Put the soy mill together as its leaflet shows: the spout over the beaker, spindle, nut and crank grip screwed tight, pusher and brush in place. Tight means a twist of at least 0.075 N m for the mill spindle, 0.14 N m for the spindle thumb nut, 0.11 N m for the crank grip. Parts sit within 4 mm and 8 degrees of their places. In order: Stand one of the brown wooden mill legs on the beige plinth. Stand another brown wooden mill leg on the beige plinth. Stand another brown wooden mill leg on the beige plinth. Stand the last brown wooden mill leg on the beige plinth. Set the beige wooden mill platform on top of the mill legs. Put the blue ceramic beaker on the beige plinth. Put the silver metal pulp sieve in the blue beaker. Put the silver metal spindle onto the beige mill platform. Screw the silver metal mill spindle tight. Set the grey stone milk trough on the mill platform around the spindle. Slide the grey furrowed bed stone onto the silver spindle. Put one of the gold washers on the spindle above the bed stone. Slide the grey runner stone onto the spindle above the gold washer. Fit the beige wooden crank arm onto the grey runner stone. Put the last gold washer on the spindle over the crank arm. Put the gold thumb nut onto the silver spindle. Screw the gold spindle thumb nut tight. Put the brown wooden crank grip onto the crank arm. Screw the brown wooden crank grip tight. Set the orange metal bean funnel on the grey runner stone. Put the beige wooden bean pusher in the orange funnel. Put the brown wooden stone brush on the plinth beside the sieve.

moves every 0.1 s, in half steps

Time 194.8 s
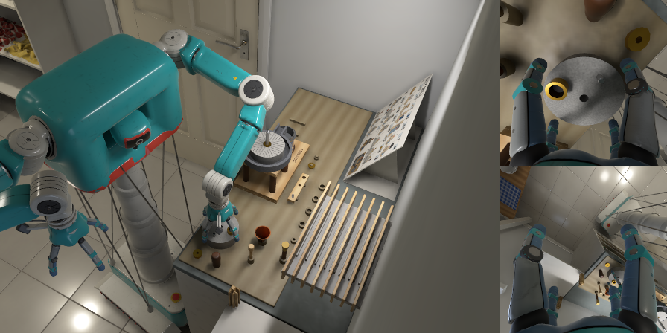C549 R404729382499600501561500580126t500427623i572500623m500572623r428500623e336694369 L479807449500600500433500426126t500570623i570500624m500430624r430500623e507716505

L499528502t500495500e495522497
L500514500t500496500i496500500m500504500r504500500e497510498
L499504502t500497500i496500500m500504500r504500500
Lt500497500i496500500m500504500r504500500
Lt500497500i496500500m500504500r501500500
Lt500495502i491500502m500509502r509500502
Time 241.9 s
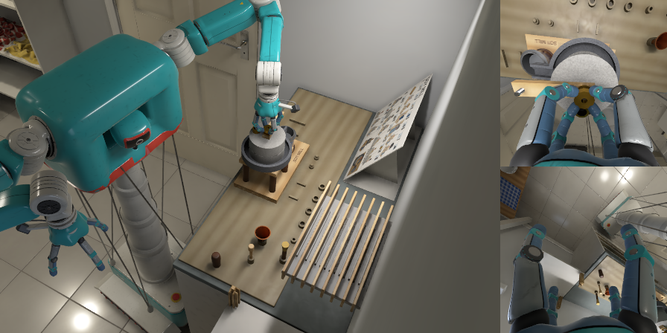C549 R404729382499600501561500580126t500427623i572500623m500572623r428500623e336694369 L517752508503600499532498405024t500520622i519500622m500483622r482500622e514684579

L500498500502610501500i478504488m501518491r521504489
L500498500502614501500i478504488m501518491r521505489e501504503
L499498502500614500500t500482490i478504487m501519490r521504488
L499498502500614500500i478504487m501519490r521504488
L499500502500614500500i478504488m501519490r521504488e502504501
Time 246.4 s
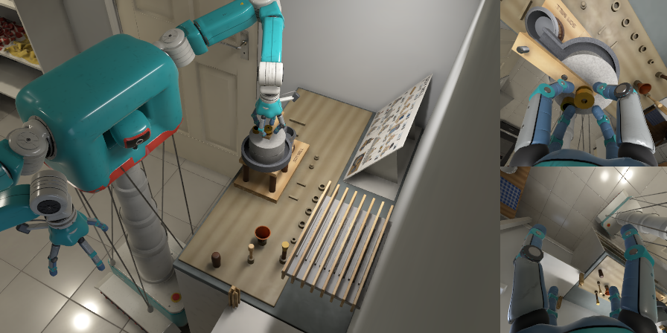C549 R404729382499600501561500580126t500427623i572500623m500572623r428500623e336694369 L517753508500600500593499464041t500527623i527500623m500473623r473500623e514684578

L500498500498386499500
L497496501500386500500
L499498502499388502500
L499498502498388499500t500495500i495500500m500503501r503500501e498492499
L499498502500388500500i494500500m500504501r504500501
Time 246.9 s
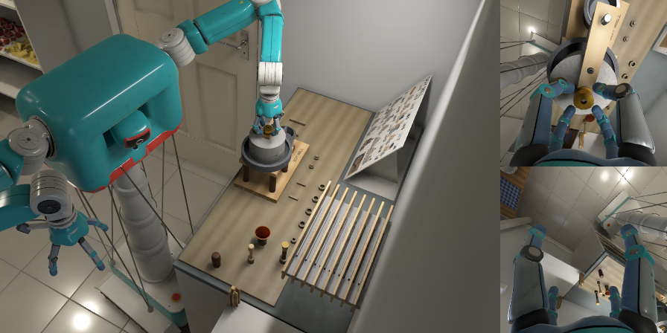C549 R404728382499600501561500580126t500427623i572500623m500572623r428500623e336694369 L517753508501600500576499565038t500525623i525500623m500474623r474500623e513682578

L498498499500396500500t500494500m500504500r504500500
L500498500500434500500t500495500i494500500m500506500r506500500
L499498502t500495500i494500500m500506500r506500500
Lt500498500i494500500m500505500r505500500
L499498502498500499500t500500499i499500500r506500500
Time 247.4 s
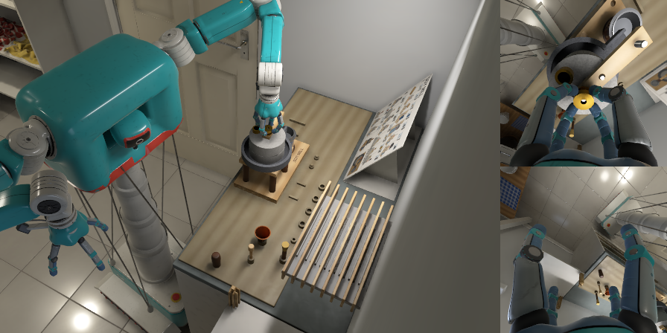C549 R404729382499600501561500580126t500427623i572500623m500572623r428500623e336694369 L517753508501600500545499590028t500520624i520500624m500479624r479500624e513682578

Lt500493497i490500496m500510496r510500496
Lt500486493i481500489m500518490r518500490
L499498502500508500500i480500490m500518491r518500490
L497498501502548501500i481500490m500518491
L498496499502590501500t500488495i482500491e501500496
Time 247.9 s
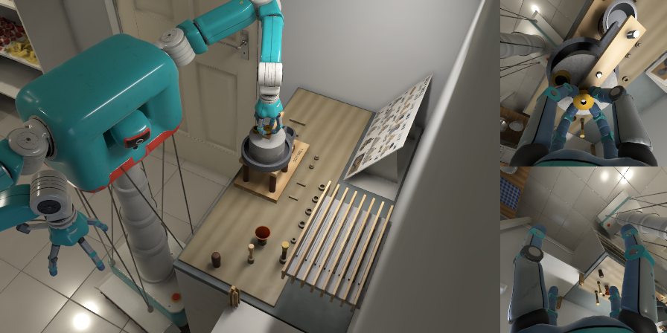C549 R404729382499600501561500580126t500427623i572500623m500572623r428500623e336694369 L517753508501600500565499576024t500518623i518500623m500481623r481500623e513682578

L498496499500608500500
L497496501500612500500
L497496501500612500500
L497496501500612500500e500502500
L497496501501614498500t500487494i481500490m500518491r518500491
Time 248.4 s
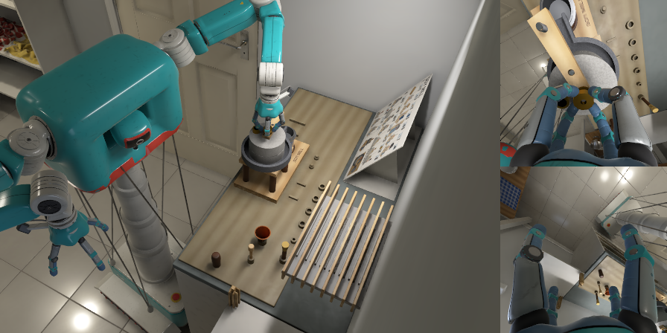C549 R404729382499600501561500580126t500427623i572500623m500572623r428500623e336694369 L517753508500600499598499480024t500518623i518500623m500481623r481500623e514683578

L497496501501614498500t500488494i482500491m500517492r517500492
L497498501502612501500
L497498501502612501500t500487494i481500490m500518491r518500491e502502501
L497496501500612500500t500488495i482500491m500517492r517500492
L497496501500612500500
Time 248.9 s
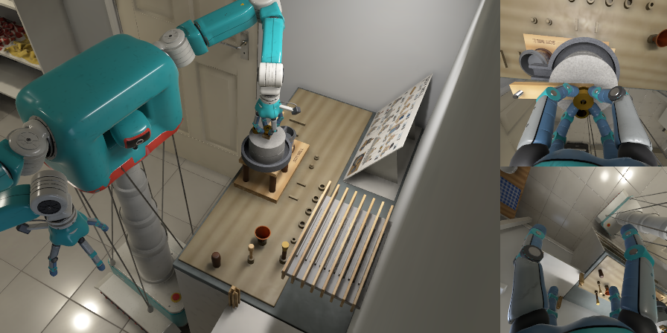C549 R404729382499600501561500580126t500427623i572500623m500572623r428500623e336694369 L517753507500600500529500404024t500518623i518500623m500481623r481500623e514684578

L497498501500612500500
L497498501500612500500e500502500
L498498503503614499500
L498496503503614499500
L499498502500612500500
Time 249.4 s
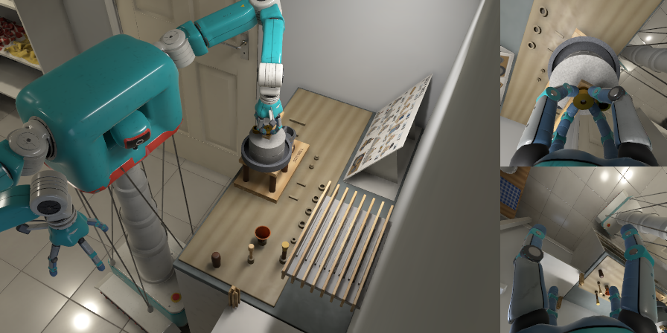C549 R404729382499600501561500580126t500427623i572500623m500572623r428500623e336694369 L517753507500600500430501429024t500518623i518500623m500481623r481500623e514686578

L499498502500612500500e501502498
L498496503501612498500
L499498502501612498500
L499498502502612501500
L499496502502612501500e501502498
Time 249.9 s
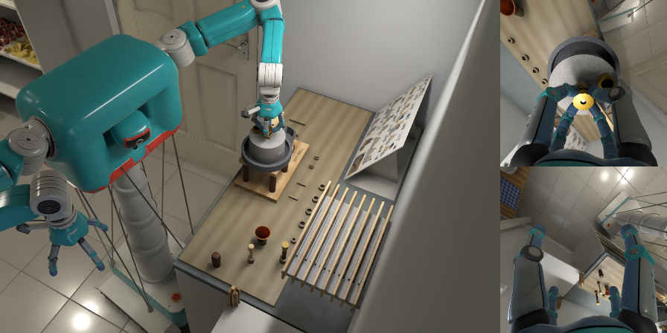C549 R404729382499600501561500580126t500427623i572500623m500572623r428500623e336694369 L517753508500600500404500527024t500518623i518500623m500481623r481500623e515688579

L499498502500612500500
L499498502501614498500
L499498502501614498500
L498498499500604500500t500491496i486501494m500513494r513501494e500500500
L499496502500564500500t500497499i495500498m500505498r505500498
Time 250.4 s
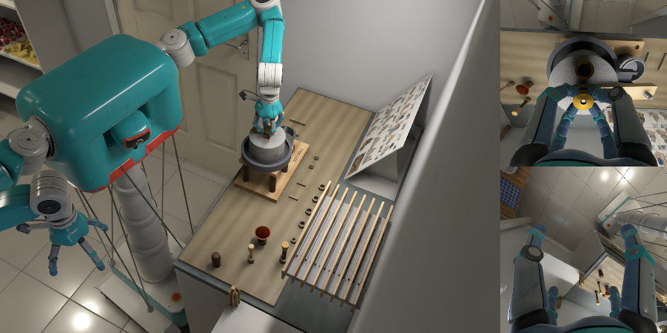C549 R404729382499600501561500580126t500427623i572500623m500572623r428500623e336694369 L517753508501600500471500596024t500518623i519500623m500481623r481500623e515688579

L499496502500522500500t500501500i501500500m500499500r499500500
L498496499500504500500t500502500i502500500m500498500r498500500
Lt500503500i503500500m500497500r497500500
Lt500504500i504500500m500496500r496500500
Lt500507500i506500500m500495500r494500500
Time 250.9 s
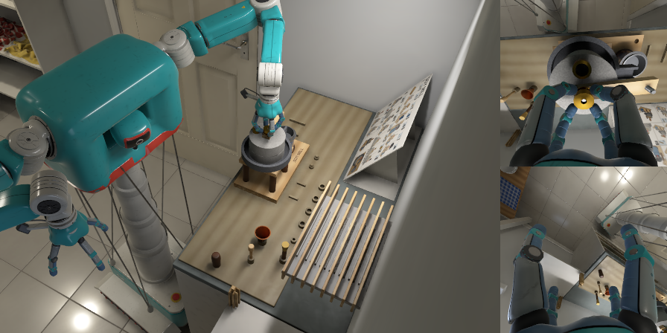C549 R404729382499600501561500580126t500427623i572500623m500572623r428500623e336694369 L517753508501600500475500597033t500523624i522500624m500476623r477500623e515688579

L499498502t500505500r496500500
hold
hold
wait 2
L499498502500454500500
L499498502500406500500
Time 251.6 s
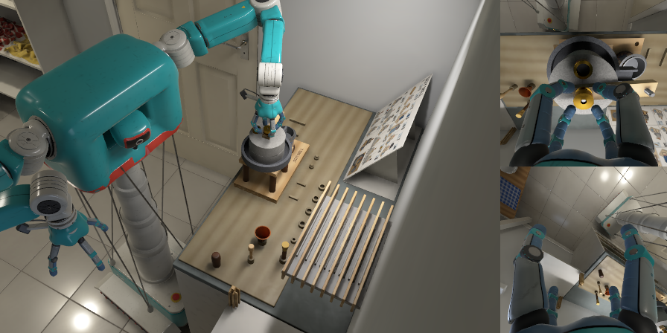C549 R404729382499600501561500580126t500427623i572500623m500572623r428500623e336694369 L517753508501600500462500592040t500527624i527500624m500473623r474500623e515688579

L499498502500390500500
L499496502498388499500e498492499
L497496501498388499500
L497498501500388500500
L499498502499388502500
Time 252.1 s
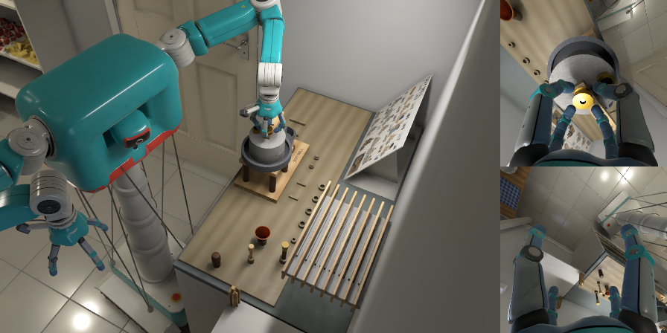C549 R404729382499600501561500580126t500427623i572500623m500572623r428500623e336694369 L517753508501600501401501512040t500527624i527500624m500473623r474500623e515687578

L500498500498388499500e497492501
L499498502498388499500
L499496502500388500500
L499496502500388500500
L499498502498390499500e498494499
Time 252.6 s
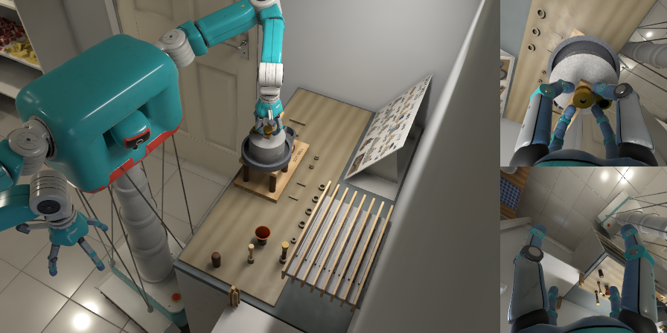C549 R404729382499600501561500580126t500427623i572500623m500572623r428500623e336694369 L517753508500600501442501419040t500527624i527500624m500473623r474500623e515686578

L499498502498390499500
L498496499498388499500
L497498501499388502500e498492496
L499498502499388502500
L500496500498388499500
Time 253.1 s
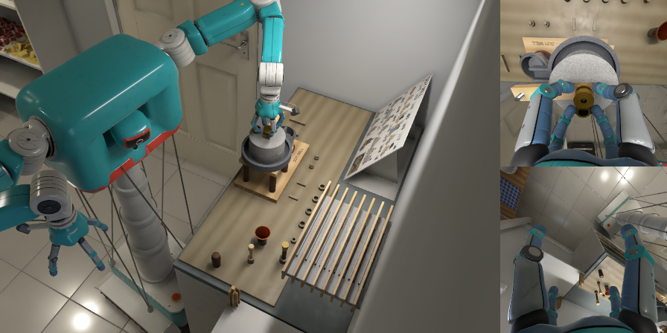C549 R404729382499600501561500580126t500427623i572500623m500572623r428500623e336694369 L517753508500600500543500410040t500527624i527500624m500473623r474500623e514684578

L499498502498388499500
L497498501500388500500e498492499
L497498501500388500500
L500496500500388500500
L499498502500388500500
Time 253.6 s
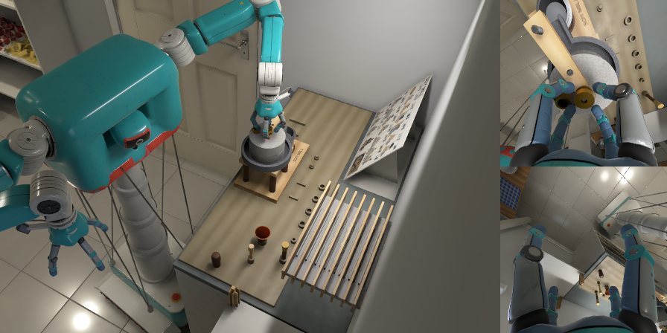C549 R404729382499600501561500580126t500427623i572500623m500572623r428500623e336694369 L517753508501600499600499494040t500527624i527500624m500473623r474500623e514683578

L499498502500388500500e499492494
L499498502498390499500t500495500i495500500m500505500r505500500
L500496500498388499500t500494500i494500500m500506500r506500500
L500498500500396500500t500494500i494500500
L500498500500436500500t500494500i493500500m500506500r506500500
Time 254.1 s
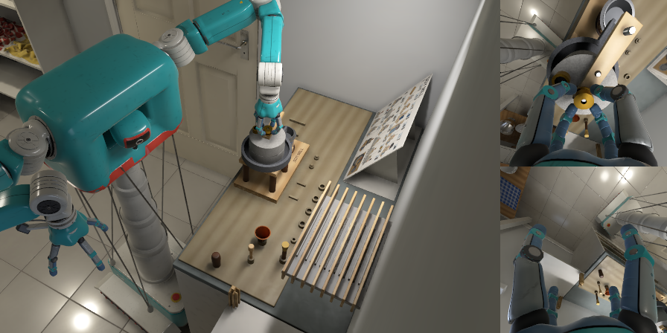C549 R404729382499600501561500580126t500427623i572500623m500572623r428500623e336694369 L517753508501600500556499583030t500521624i522500624m500478624r478500624e513682578

L497498501500478500500t500494500i494500500m500506500r506500500
Lt500499499i496500499m500501499r504500499
L499498502t500493496i490500495m500510495r510500495
Lt500486492i481500489m500519489r519500489
Lt500482490i475500485m500525486r525500485
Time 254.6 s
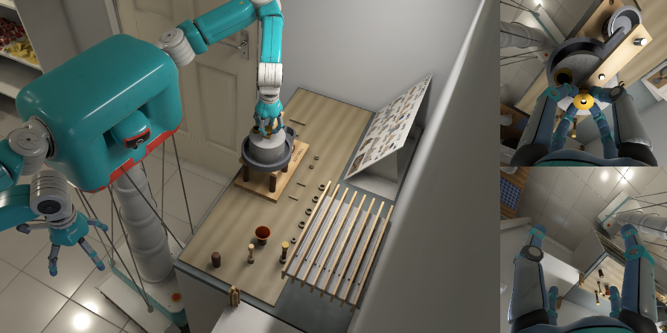C549 R404729382499600501561500580126t500427623i572500623m500572623r428500623e336694369 L517753508501600500547499588025t500519623i518500623m500481623r481500623e513682578

Lt500483491
hold
L497494501
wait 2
L497494501500546500500e498496499
L497494501500594500500
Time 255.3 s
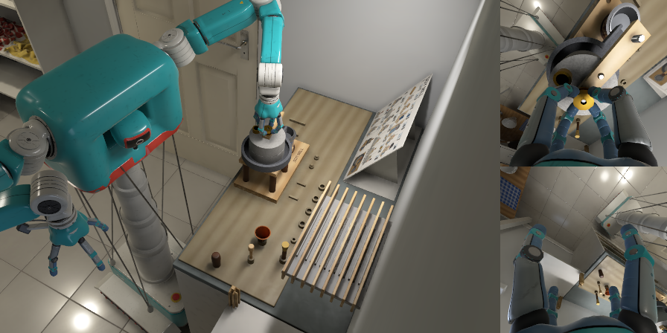C549 R404729382499600501561500580126t500427623i572500623m500572623r428500623e336694369 L517753508501600500560499580023t500518622i518500623m500482622r481500623e513682577

L497494501500610500500
L497494501500612500500
L497494501500612500500e499500502
L497494501500612500500
L496494502500612500500
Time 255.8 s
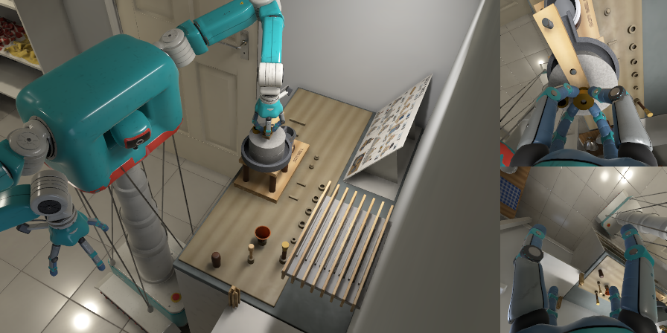C549 R404729382499600501561500580126t500427623i572500623m500572623r428500623e336694369 L517753508500600499599499488023t500518623i518500623m500482622r482500623e513683578

L496494502500612500500
L496494502501612498500
L497494501501612498500e501500498
L497494501502612501500
L496494502502612501500
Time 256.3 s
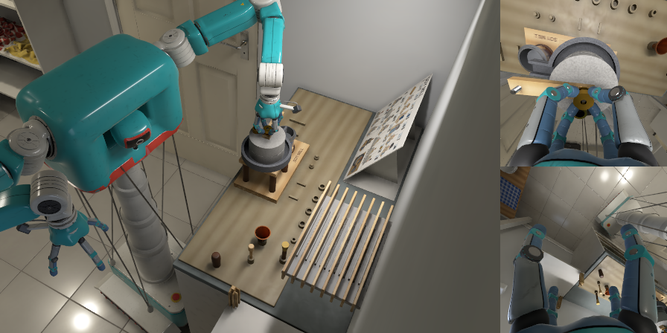C549 R404728382499600501561500580126t500427623i572500623m500572623r428500623e336694369 L517753508500600500537500407023t500518622i518500623m500482622r482500623e514685578

L496494502500612500500
L496494502500612500500e500500500
L496494502501612498500
L496494502501612498500
L496494502500612500500
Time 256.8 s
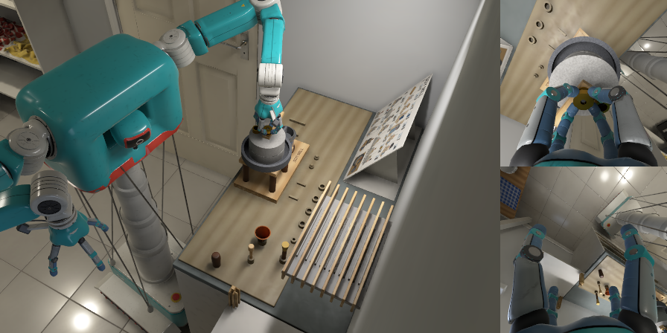C549 R404729382499600501561500580126t500427623i572500623m500572623r428500623e336694369 L517753508501600500437501422023t500518622i518500623m500482622r482500623e515686578

L497494501502612501500
L496494502502612501500e500500500
L496494502500610500500
L497494501500610500500
L497494501501612498500
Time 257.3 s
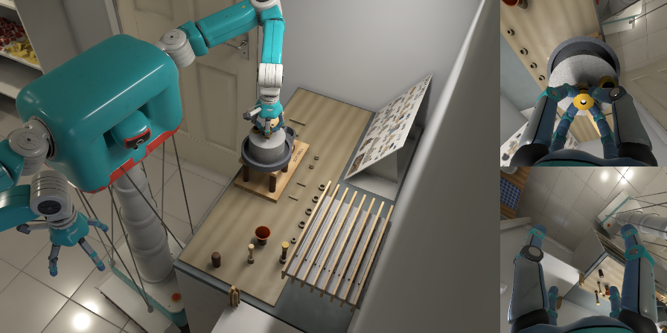C549 R404729382499600501561500579126t500427623i572500623m500572623r428500623e336694369 L517753508500600500401500517023t500518622i518500623m500481623r482500623e515688579

L497494501501612498500e500500500
L497494501500612500500
L497494501500612500500
L497494501500604500500t500488494i482500490m500518491r518500490
L497494501500566500500t500496498i493500497m500506497r507500497e499496497
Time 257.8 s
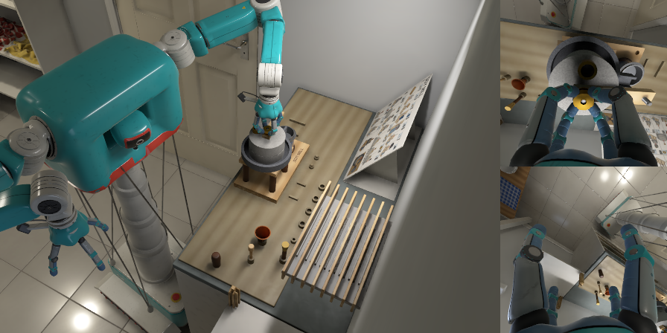C549 R404728382499600501561500580126t500427623i572500623m500572623r428500623e336694369 L517753508501600500465501594023t500518622i518500623m500481623r481500623e515689579

Lt500501500i501500500m500499500r499500500
Lt500502500i502500500m500498500r498500500
Lt500503500i503500500m500497500r497500500
Lt500503500i504500500m500496500r497500500
Lt500506500i507500500m500495500r495500500
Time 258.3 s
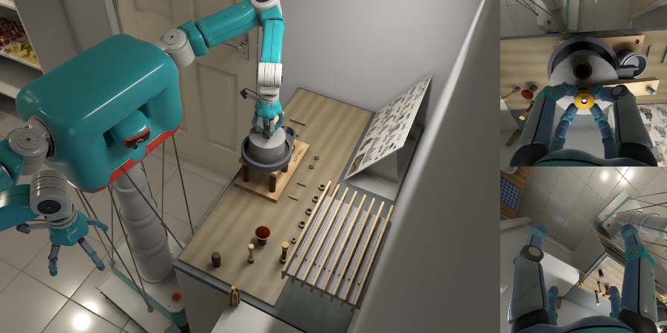C549 R404729382499600501561500580126t500427623i572500623m500572623r428500623e336694369 L517753508501600500475501597030t500522623i521500623m500478623r477500623e515688579

hold
Lm500497500
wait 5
L499498502
hold
L499498502
hold
hold
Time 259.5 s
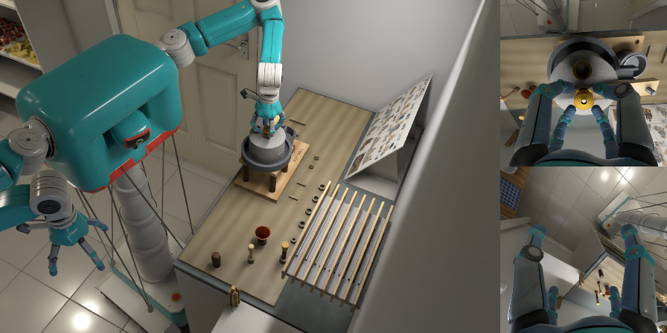C549 R404729382499600501561500580126t500427623i572500623m500572623r428500623e336694369 L517753508501600500474501597040t500527623i527500623m500474623r473500623e515688579

L499498502500454500500
L500498500500406500500
L500498500500390500500
L500498500500390500500
L500498500500390500500e499492497
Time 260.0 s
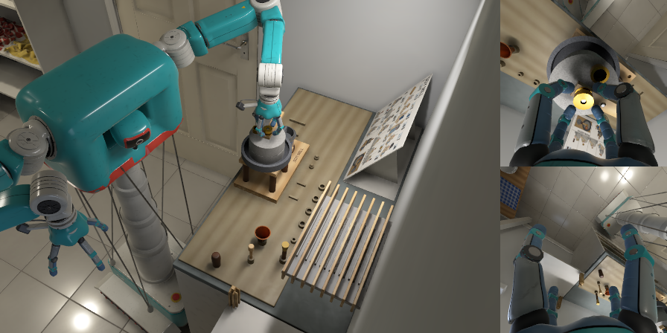C549 R404729382499600501561500580126t500427623i572500623m500572623r428500623e336694369 L517753508501600501414500552040t500527623i527500623m500474623r473500623e515688579

L499498502498388499500
L499496502498388499500
L499496502500390500500
L500498500500390500500e498492499
L500498500498388499500
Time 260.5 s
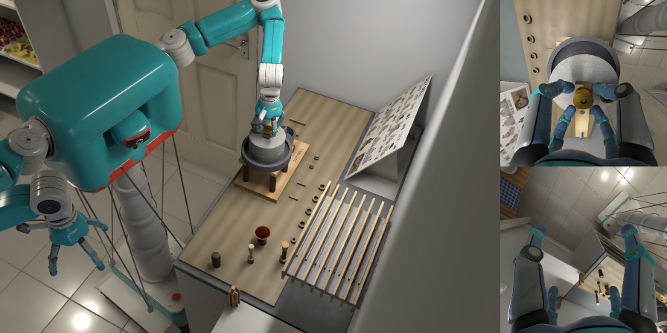C549 R404729382499600501561500580126t500427623i572500623m500572623r428500623e336694369 L517753508500600501413501451040t500527623i527500623m500474623r473500623e515687578

L499496502498388499500
L499496502498390499500
L499498502498390499500e498492499
L499498502498388499500
L499498502499388502500
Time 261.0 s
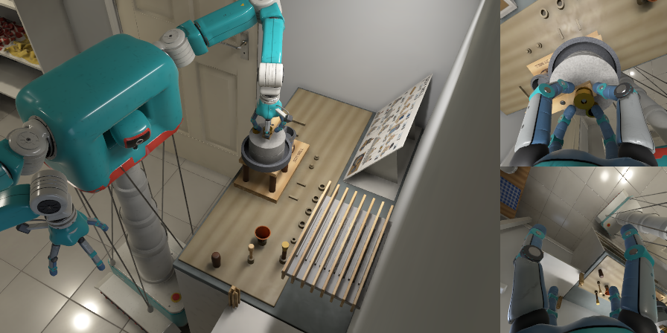C549 R404728382499600501561500580126t500427623i572500623m500572623r428500623e336694369 L517753508501600500501500400040t500527623i527500623m500474623r473500623e514685578

L499498502499388502500
L499496502500388500500e497492501
L499496502500390500500
L497498501498390499500
L499498502498388499500
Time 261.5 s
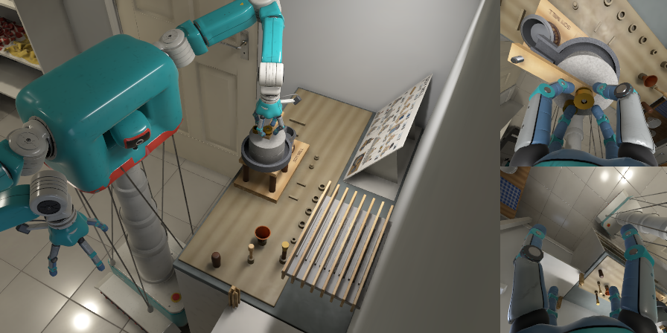C549 R404729382499600501561500579126t500427623i572500623m500572623r428500623e336694369 L517753508500600499588499452040t500527623i527500623m500474623r473500623e514684579

L498498503500388500500e498490499
L499498502500390500500
L497498501500390500500
L497498501500388500500t500496500i496500500m500504500r504500500
L497496501498388499500i495500500r505500500e498492496
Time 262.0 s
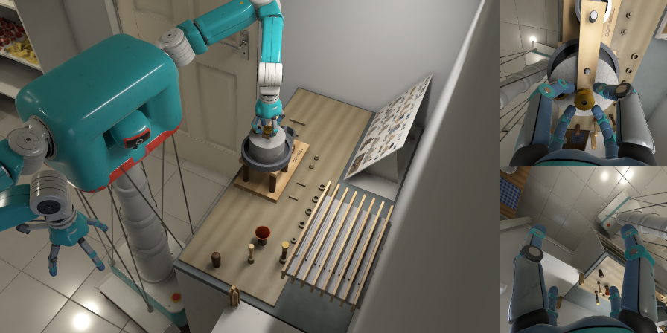C549 R404729382499600501561500580126t500427623i572500623m500572623r428500623e336694369 L517753508501600500585499553039t500526623i526500623m500474623r474500623e514683578

L498496499498398499500t500495500i495500500m500504500r505500500
L498498499499436502500t500495500i495500500m500505500r505500500
L499498502500478500500t500496500i495500500m500505500r505500500
L501498503500496500500t500495500i495500500m500505500r505500500
L499498502t500501500i495500500m500502500r501500500
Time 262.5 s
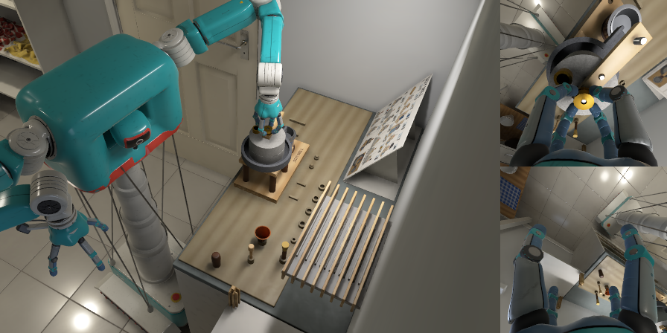C549 R404729382499600501561500580126t500427623i572500623m500572623r428500623e336694369 L517753508501600500549500587027t500520623i520500623m500480623r479500624e513682578

Lt500499499i498500499m500502499r503500498
Lt500493497i489500495m500511495r512500495
L499500502500508500500t500486494i483500491m500518491r520500490
L499498502500548500500i483500491
L499498502500590500500t500489495
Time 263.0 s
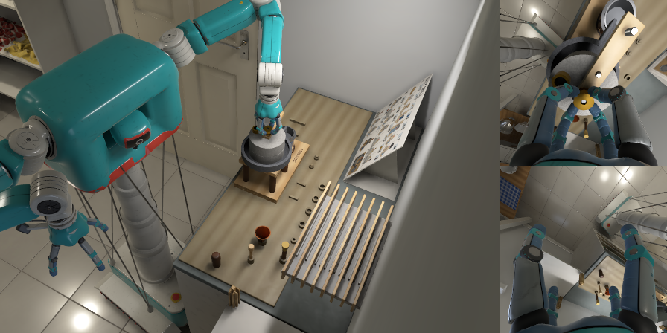C549 R404729382499600501561500580126t500427623i572500623m500572623r428500623e336694369 L517753508501600499569500572023t500518623i517500623m500481623r481500623e513682578

L499498502500606500500e500500500
L499496502501610498500
L499498502501612498500
L499498502502612501500
L499498502502610501500
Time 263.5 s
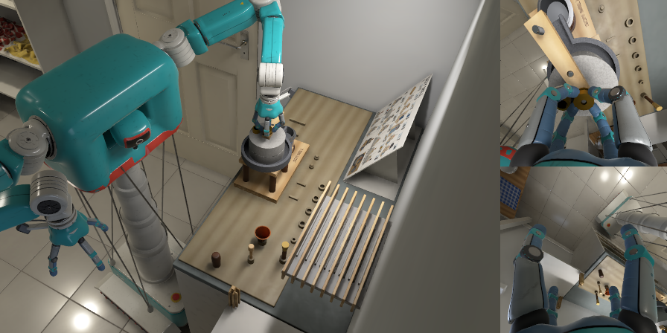C549 R404729382499600501561500580126t500427623i572500623m500572623r428500623e336694369 L517754508500600500597500476023t500518623i517500623m500482623r481500623e514684578

L499498502500610500500e500502500
L499498502500612500500
L497498501501612498500
L497498501501612498500
L499498502500612500500e500502500
